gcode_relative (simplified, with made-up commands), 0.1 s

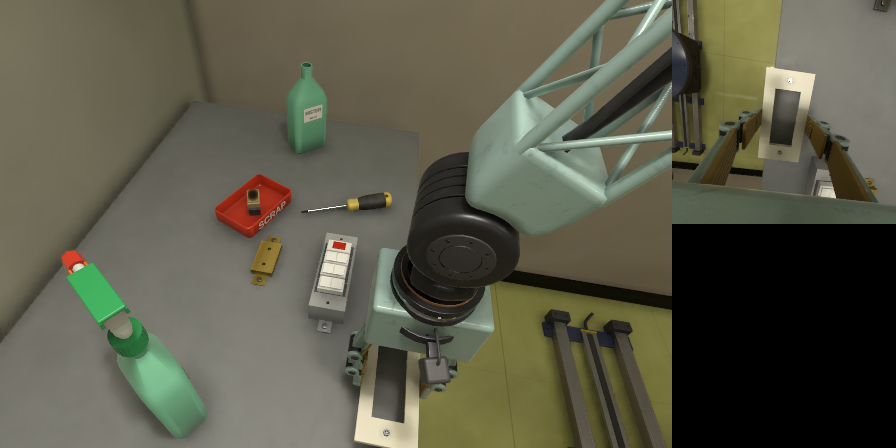R 830 -91 58, 2 0 -100, 100 0 2, 85. Base. Camera 904 151 631, 7 -67 -74, -98 -17 5

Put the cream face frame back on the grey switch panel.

G91 G1 X-8.2 Y-18.1 Z13.5 A0.1 B0.1 C0.0 S80.1
